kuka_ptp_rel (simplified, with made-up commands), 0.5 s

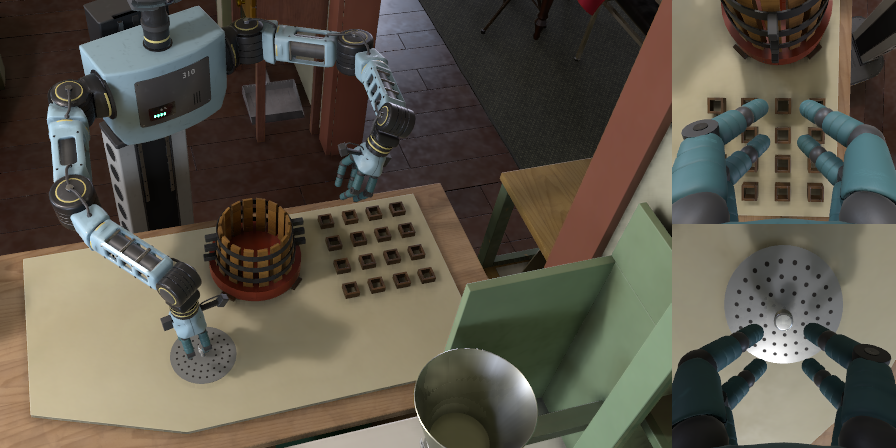R joints 83 29 -83 50 -94 87 -150, 622 -252 946, 1 7 -100, 99 -17 0, 33, tips 18 -25 131, 19 25 131, -19 25 131, -19 -25 131. L joints 97 48 -88 73 -62 94 -172, 532 225 1075, -13 -40 -91, -94 35 -2, 26, tips 18 21 131, 19 -21 131, -19 -21 131, -19 21 131. Torso joints 716. Base. Camera 1499 -645 2455, -49 43 -76, 59 80 7

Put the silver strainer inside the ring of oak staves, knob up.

R: PTP_REL {A1 -2.23, A2 -0.95, A3 -0.48, A4 -1.82, A5 -0.42, A6 -2.60, A7 -0.93}
R: GRIP(14.8)
R: SET_thumb({thumb_x 0.0, thumb_y 6.2, thumb_z 0.0})
R: SET_index({index_x 0.0, index_y -8.5, index_z 0.0})
R: SET_middle({middle_x 0.0, middle_y -7.2, middle_z 0.0})
R: SET_ring({ring_x 0.0, ring_y 7.3, ring_z 0.0})
L: PTP_REL {A1 0.01, A2 0.04, A3 0.00, A4 0.07, A5 0.00, A6 -0.01, A7 0.03}
L: GRIP(26.2)
